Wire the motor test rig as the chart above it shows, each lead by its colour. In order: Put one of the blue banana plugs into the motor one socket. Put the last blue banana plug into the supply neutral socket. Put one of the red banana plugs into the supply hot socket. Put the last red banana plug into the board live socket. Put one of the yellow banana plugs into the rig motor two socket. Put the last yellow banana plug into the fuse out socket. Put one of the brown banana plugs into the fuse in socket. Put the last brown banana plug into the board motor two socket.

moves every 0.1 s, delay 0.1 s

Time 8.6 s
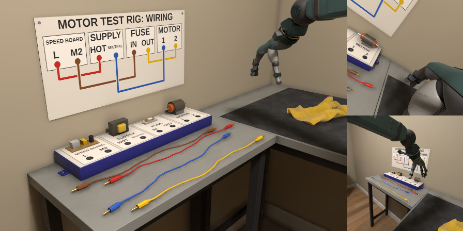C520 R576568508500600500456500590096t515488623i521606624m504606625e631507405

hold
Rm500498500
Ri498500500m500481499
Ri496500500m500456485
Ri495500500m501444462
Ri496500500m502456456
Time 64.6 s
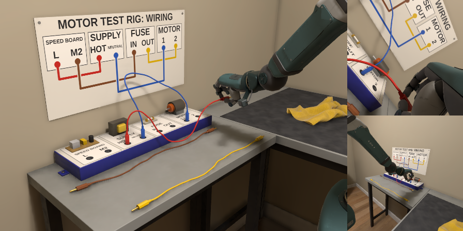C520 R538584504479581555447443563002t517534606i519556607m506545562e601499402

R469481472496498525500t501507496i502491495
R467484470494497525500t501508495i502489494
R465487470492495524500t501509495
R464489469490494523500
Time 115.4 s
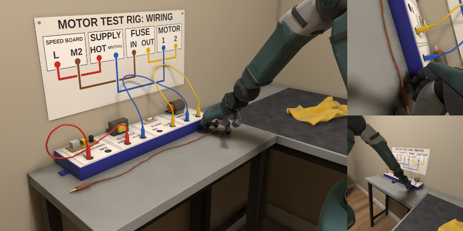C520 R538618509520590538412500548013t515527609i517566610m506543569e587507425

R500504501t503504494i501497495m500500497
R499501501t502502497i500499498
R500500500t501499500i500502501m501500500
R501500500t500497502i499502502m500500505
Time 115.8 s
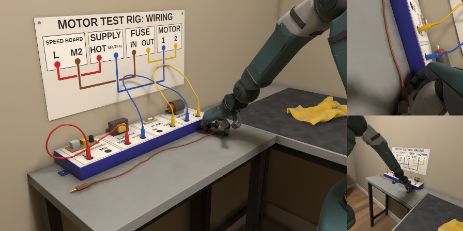C520 R538619509521590537412500548006t517532604i518563605m506544567e587507426

Rt500496502i499503503m500500506
R500501501t500498502m499500506
R500503501t500503500i500499501m500500503
R500504500t501508498i501495499m500500498
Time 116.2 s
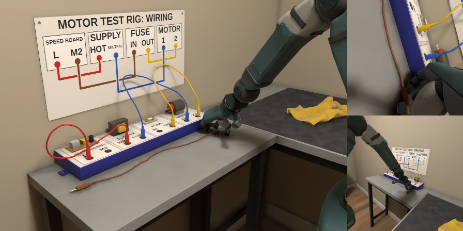C520 R538619509521590538413500548010t517529606i518564606m506543573e587507426

Rt502512496i502491497
Rt502511496i502490496m500500497
Rt501508497m500500497
R501503500i501493498m500500497
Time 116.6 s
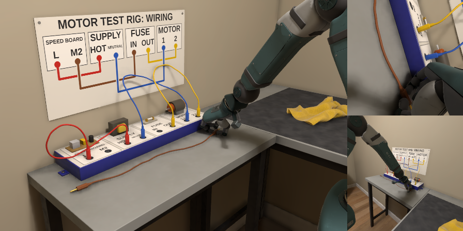C520 R538619509520590538413499549000t518537604i519560605m506543570e587507426

Rt501507497m500500497
Rt501508497i501492498m500500497
Ri501491497m500500497
Rt501506497i501493498m500500498
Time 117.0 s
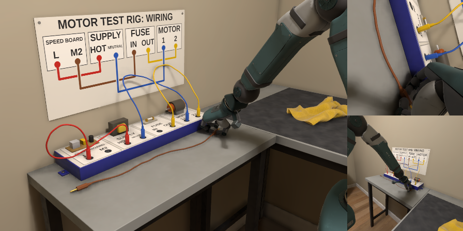C520 R538619509520590538413499548000t518537604i519559606m506543566e587507426

R500502500t500502499i500498499m500500501
R500500500500500500500t500499500i500501500m500500502
R500499501t500497500i500504500
Rt500496501
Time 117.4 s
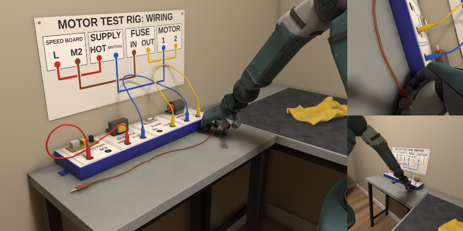C520 R538619509520590538413499548001t518536605i518560606m506543567e587507426

hold
Rt500496500m500500502
Rt500496500i500501501m500500504
Rt500496501i499502502m500500505
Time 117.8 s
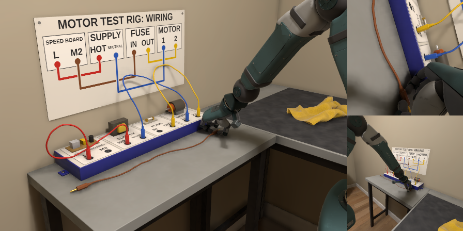C520 R538619509520590538413499548006t518532605i518563606m506543568e587507426

R500500499m500500505
R498500498502498499500
R497500498503495498500
R496502498504494497500i500501500
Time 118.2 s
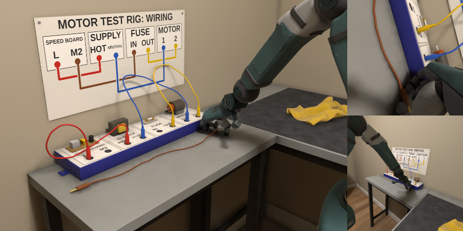C520 R537619509520589541411500545010t518529606i518565607m506543573e587507425

R496505498504495498500
R498505498502497499500
Rt501505500i500497501
hold
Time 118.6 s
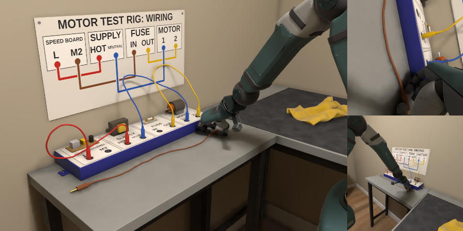C520 R536619509520587545409499541010t517529606i518564607m506543574e586507425

Ri500496501
Ri500496501
Ri500496501
Rt500501501i500496501
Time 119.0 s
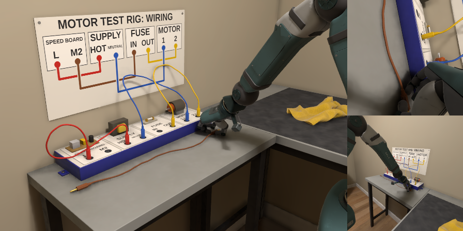C520 R536619509520587545409499541004t518534606i518562607m506543574e586507425

Rt500497501i501496501
Ri501495500
Rt500500499i500499499
Rt501506497i501495497m500500498
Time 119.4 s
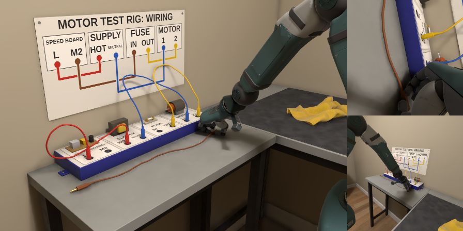C520 R536619509520587545409499541003t517532606i519558607m506543574e586507425

Rt501511496i501492496m500500497
Rt502511496i502491496m500500497
Rt502510496i502491497m500500497
Rt502510495i502490496m500500497
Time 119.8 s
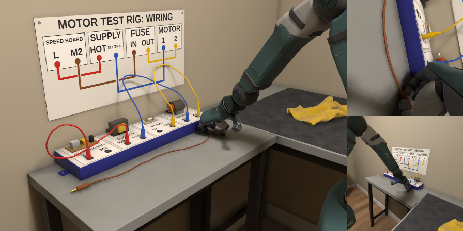C520 R536619508520587545409499541000t517535605i519558606m507543571e586507425

Rm500500497
Rt501510495m500500497
hold
Rm500500497
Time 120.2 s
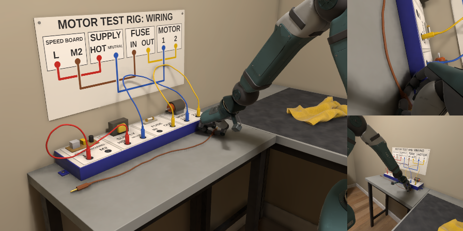C520 R536619509520587545409499541000t518536605i519558606m507543566e586507425

hold
R501504500
R500498500m500501498
R500491500500500500500
R502479499502501502500t501509496i501491496
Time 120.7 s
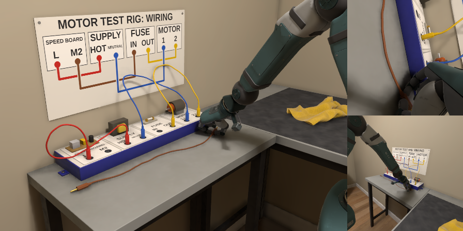C520 R536617508520587545409499541000t517536606i519557607m507544564e587507424

R504471496503503505500t501505498i500495498m500501499
R504470495505506511500t501503498i500496498
R503472497507509517500
R501474498507510520500t501504498
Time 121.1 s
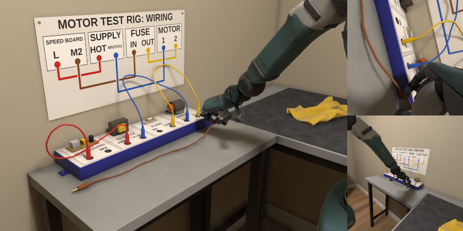C520 R537603507508586551416478549002t518535606i519557607m507545563e593502415

R500475497506510522500t501505498
R499474496505509523500
R497474496503508523500
R494474495501507523500
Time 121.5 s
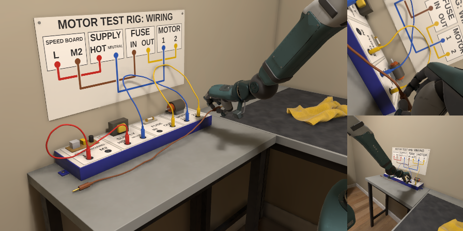C520 R535593505489582556433452557001t518535606i519557607m507545563e597500409

R492474494499506524500
R489474493497505524500t500505498
R485476492496503524500
R481479490494501524500t500507497i501495497
